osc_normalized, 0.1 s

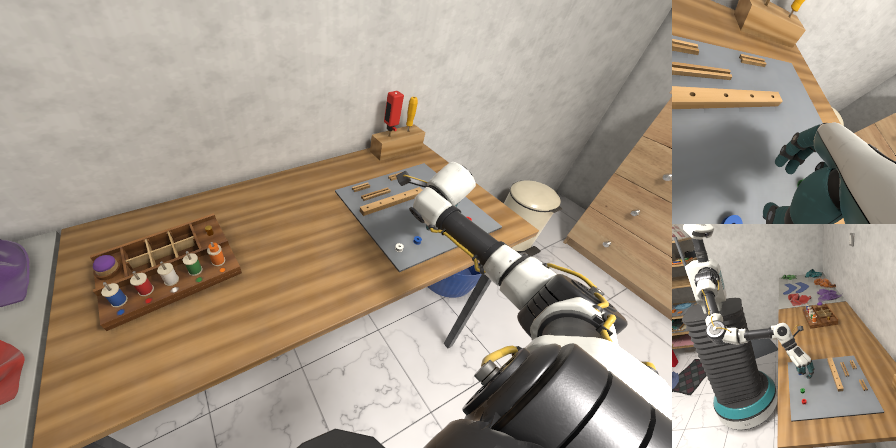R 420 -649 859, 0 0 -100, 54 -84 0, 40, tips 15 19 125, 23 74 126, 6 74 125, -10 40 66, -21 39 60. Base. Head -37 43. Camera 74 -56 1453, 56 -44 -70, -60 -80 2

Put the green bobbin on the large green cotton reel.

[-0.043, -0.103, -0.020, 0.001, -0.006, -0.083, 0.17, 0.000, 0.000, 0.000, 0.000, 0.000, 0.000, 0.000, 0.000, 0.000, 0.000, 0.000, 0.000, 0.000, 0.000, 0.000, 0.000, 0.000, 0.000, 0.000, 0.000]
